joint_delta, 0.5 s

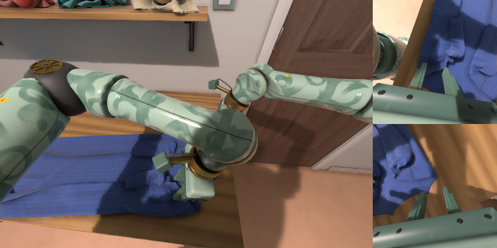R joints 110 39 -96 101 -103 72 -29, 572 -90 849, 12 41 -90, 94 -35 -3, 37. L joints 114 0 -97 111 151 -130 70, 359 19 851, -1 41 -91, 100 2 -1, 36. Torso joints 171. Base. Head 0 45. Camera 228 0 1205, 71 0 -70, 0 -100 0

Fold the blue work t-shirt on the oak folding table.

R426426536399585453264500 L500361429375539492501500 B500500500
